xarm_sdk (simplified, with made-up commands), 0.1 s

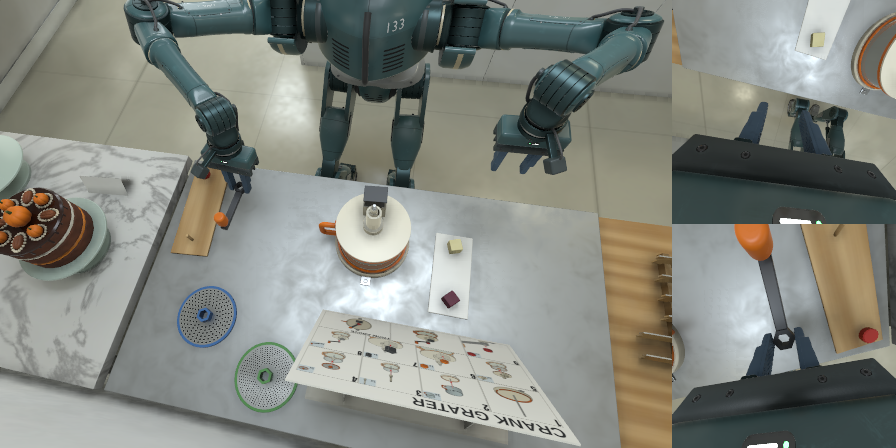R 478 -256 908, 20 -3 -98, -8 -100 2, 29. L 405 330 1021, -1 1 -100, 2 -100 -1, 44. Base. Camera 839 103 1648, -37 -14 -92, -19 98 -7
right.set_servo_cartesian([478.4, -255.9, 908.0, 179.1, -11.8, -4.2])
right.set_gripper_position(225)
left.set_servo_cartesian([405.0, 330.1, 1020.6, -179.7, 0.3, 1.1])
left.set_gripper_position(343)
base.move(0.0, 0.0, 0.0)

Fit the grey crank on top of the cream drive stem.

right.set_servo_cartesian([486.8, -203.7, 930.0, 179.2, -12.3, -7.2])
right.set_gripper_position(0)
left.set_servo_cartesian([404.9, 330.2, 1020.4, -179.7, 0.3, 1.1])
base.move(0.1, 0.0, 0.0)
